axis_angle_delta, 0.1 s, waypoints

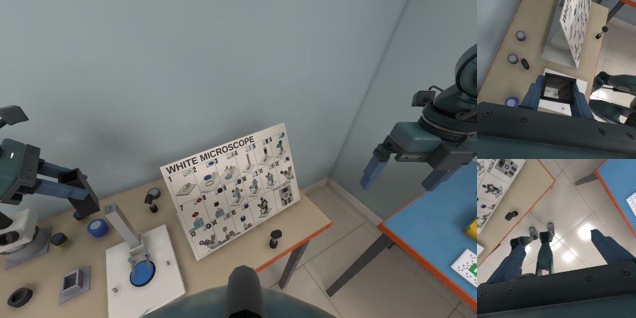R 369 -297 330, 0 1 -100, 0 -100 -1, 110. L 364 329 310, 34 -50 -80, -81 -59 3, 40. Base. Camera 113 2 611, 75 2 -66, 2 -100 0

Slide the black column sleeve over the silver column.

right position: 0.0 0.0 0.0; rotation: -0.97 0.24 -0.07 0.4
left position: 1.3 -1.9 -0.2; rotation: -0.24 -0.34 -0.91 6.0; gripper: 3.0
base: 0.0 0.0 0.0
